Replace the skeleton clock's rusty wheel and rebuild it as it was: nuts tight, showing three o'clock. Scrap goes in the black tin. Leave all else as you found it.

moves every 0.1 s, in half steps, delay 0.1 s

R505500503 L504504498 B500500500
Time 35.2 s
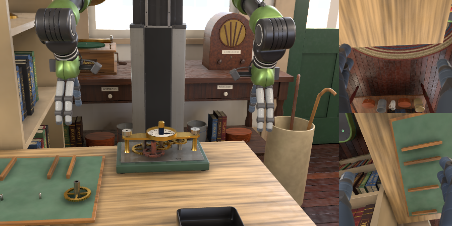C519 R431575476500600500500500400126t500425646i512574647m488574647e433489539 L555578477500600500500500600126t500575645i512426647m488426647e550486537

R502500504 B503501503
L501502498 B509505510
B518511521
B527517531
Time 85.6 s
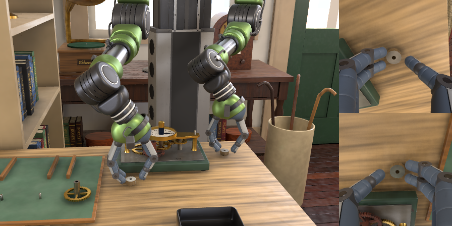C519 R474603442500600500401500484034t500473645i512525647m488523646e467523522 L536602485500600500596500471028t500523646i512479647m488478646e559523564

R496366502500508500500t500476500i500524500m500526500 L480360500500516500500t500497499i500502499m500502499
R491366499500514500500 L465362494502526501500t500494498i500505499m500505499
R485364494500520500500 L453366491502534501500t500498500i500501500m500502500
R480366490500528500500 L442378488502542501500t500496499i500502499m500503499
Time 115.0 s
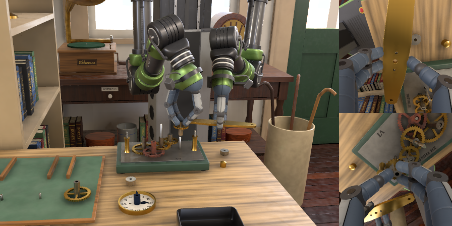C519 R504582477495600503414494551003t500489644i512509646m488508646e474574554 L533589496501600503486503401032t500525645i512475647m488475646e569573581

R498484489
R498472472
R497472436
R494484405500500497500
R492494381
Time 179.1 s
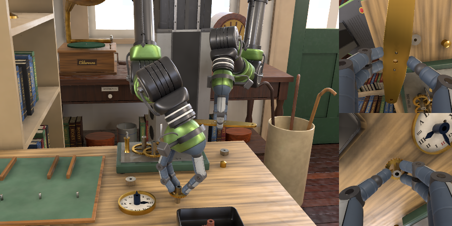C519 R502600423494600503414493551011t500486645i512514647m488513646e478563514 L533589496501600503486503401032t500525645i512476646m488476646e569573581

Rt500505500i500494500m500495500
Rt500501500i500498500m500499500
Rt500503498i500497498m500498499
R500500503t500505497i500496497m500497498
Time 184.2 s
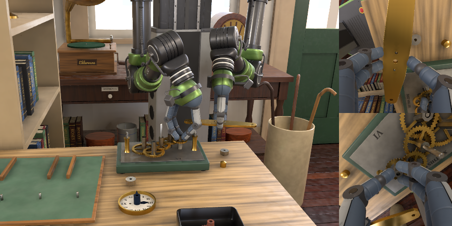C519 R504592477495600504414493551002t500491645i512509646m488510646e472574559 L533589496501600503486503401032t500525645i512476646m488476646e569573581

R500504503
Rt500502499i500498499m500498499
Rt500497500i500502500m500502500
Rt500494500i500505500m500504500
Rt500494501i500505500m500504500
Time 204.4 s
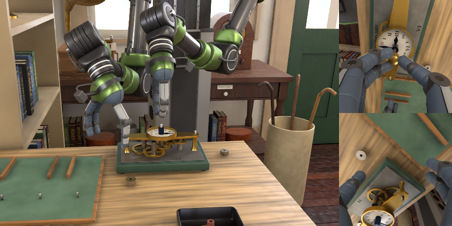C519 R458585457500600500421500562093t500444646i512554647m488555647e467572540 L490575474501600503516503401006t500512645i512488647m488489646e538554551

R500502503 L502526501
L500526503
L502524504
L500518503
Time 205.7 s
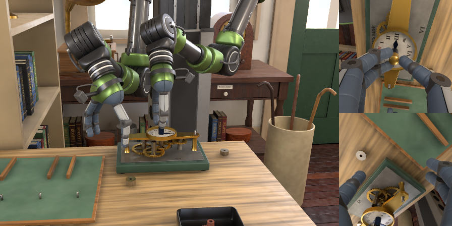C519 R458586457500600500421500562093t500444646i512554647m488555647e467572540 L491582474500600503516503401009t500514645i512487647m488488647e540555553

Lt500505500i500495500m500494500
hold
hold
hold
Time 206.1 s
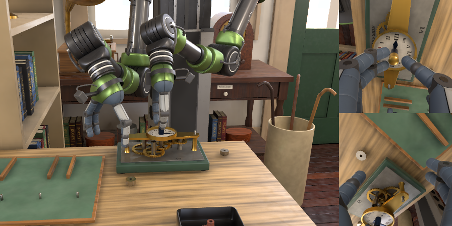C519 R458586457500600500421500562093t500444646i512554647m488555647e467572540 L491582474500600503516503401019t500519645i512482647m488482647e540555553

hold
L499488504
L500464510
L498456520499500502500
L497468535
L495490538
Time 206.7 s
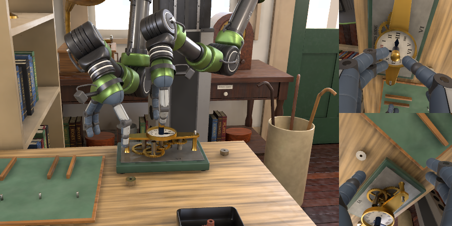C519 R458586457500600500421500562093t500444646i512554647m488555647e467572540 L490578475500600503516503401020t500519645i512482647m488482647e539555552

L497506528
L500518514
L502526504
L502532501
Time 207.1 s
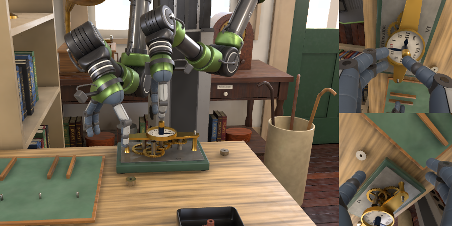C519 R458586457500600500421500562093t500444646i512554647m488555647e467572540 L490577480500600503516503401020t500519645i512482647m488482647e539556555

L502536501
L502540504t500502501
L501536506t500504502
L501520508
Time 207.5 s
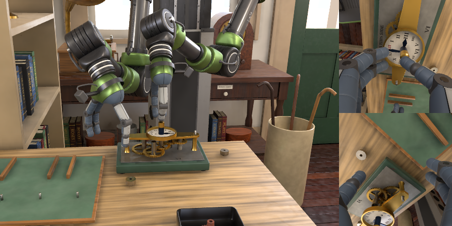C519 R458585457500600500421500562093t500444646i512554647m488555647e467572540 L490579479499600501516501401016t500515643i512482647m488482647e540557555

L501492508t500507504
L502478504t500508505
L503476495
L506482482
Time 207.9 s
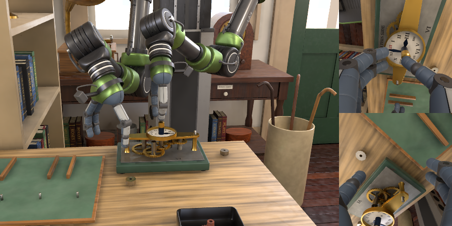C519 R458586457500600500421500562093t500444646i512554647m488555647e467572540 L490578479500600502516502401020t500519645i512482647m488482647e540557555

L507496476t500498499
L506512475
L504526483
L501536491
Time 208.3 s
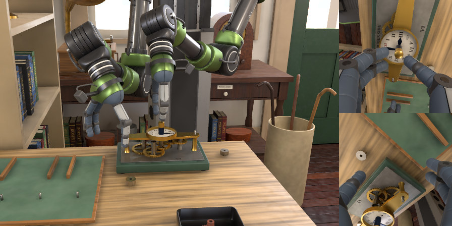C519 R458585457500600500421500562093t500444646i512554647m488555647e467572540 L490576476500600503516503401022t500521646i512482647m488482647e539555552

L501538498t500499499
L502530501
hold
hold
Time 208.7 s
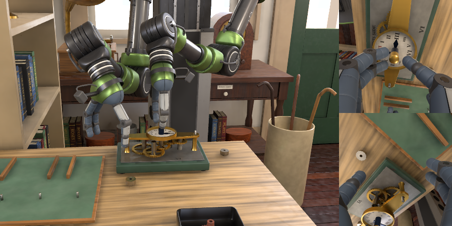C519 R458586457500600500421500562093t500444646i512554647m488555647e467572540 L490582474500600503516503401020t500519645i512482647m488482647e540555553

hold
hold
L500502503t500497500i500505500m500504500
Lt500496500m500505500
Lt500496500i500506500m500505500
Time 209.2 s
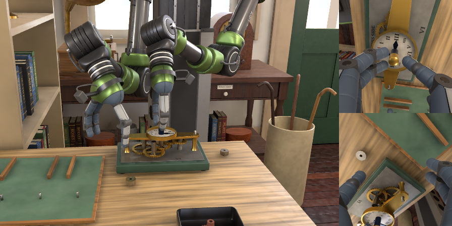C519 R458586457500600500421500562093t500444646i512554647m488555647e467572540 L491582474500600503516503401019t500519645i512483647m488483647e540556553

Lt500496500i500506500m500505500
Lt500496500i500506500m500505500
Lt500496500i500501499m500505500
Lt500501500i500502499m500501500
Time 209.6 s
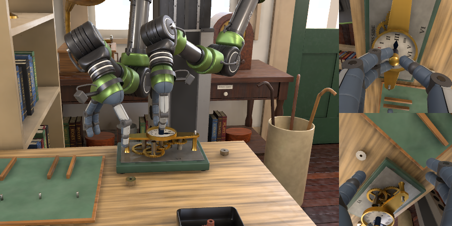C519 R458586457500600500421500562093t500444646i512554647m488555647e467572540 L490583474500600503516503401008t500514645i512488647m488488647e540556553

Lt500496498i500506498m500504498
Lt500492496i500509497m500506497
Lt500491496
Lt500492497
L502498501i500508497
L502496501m500506498
L502494501
hold
Lt500492497i500509496m500507497
Lt500490496i500511496m500508497
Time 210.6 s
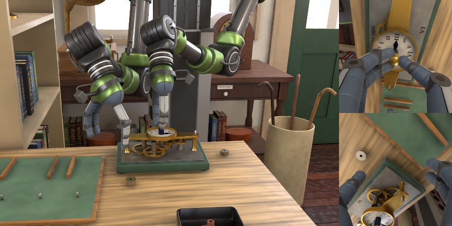C519 R458586457500600500421500562093t500444646i512554647m488555647e467572540 L490582474500600503516503401005t500512645i512489647m488490646e540555553

Lt500489495i500512495m500509496
hold
L502498504t500495498i500506498m500504498
L502500504t500501500i500499500m500499500
L502502504t500502500i500498500m500498500
Lt500503500i500497500m500497500
Lt500503500i500497500m500497500
Lt500505500i500494499m500493500
Lt500503500
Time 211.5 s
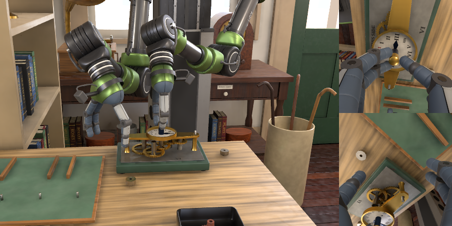C519 R458586457500600500421500562093t500444646i512554647m488555647e467572540 L491582474500600503516503401012t500515645i512486647m488487647e540556553

Lm500496500
Lt500501501i500499500m500499500
hold
R500496503 L502498501
R500488503e499488494 L502490501e498486496
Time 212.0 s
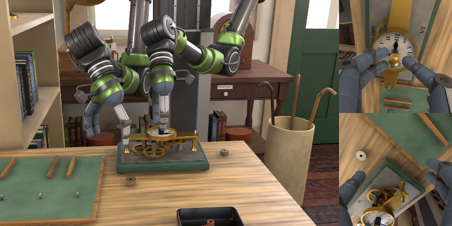C519 R458586457500600500421500562093t500444646i512554647m488555647e467572540 L491583474500600503516503401020t500519646i512482647m488482647e540556553

R502476501e499476494 L502476501e498472496
R502462501e498458496 L500460503e498456496
R502448501e499448494 L500448503e498446496
R502434504e497442490 L500434503e496440495
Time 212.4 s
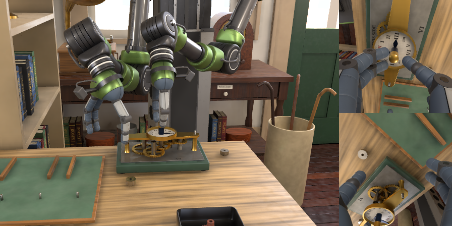C519 R458582456500600500421500562093t500444646i512554647m488555647e467569540 L491579474500600503516503401020t500519646i512482647m488482647e540553553

R502432504e497442490 L500432503e496438495
R500436503e497442490 L500436503e496440495
R500444503e499442494 L500444503e498442496
R500446503e498442496 L500446503e500442497
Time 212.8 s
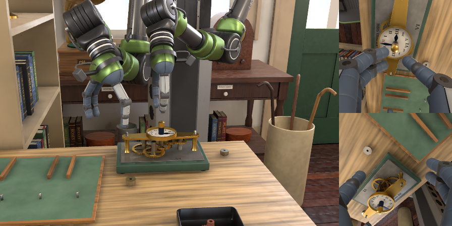C519 R458572457500600500421500562093t500444646i512554647m488555647e466560539 L491569474500600503516503401020t500519646i512482647m488482647e540544553

R502446504e498442496 L502446504e500440497
R502444504e498442496 L502444504e500440497
R502442504e499442494 L503444502e498440496
R500444503e499442494 L502444501e498440496
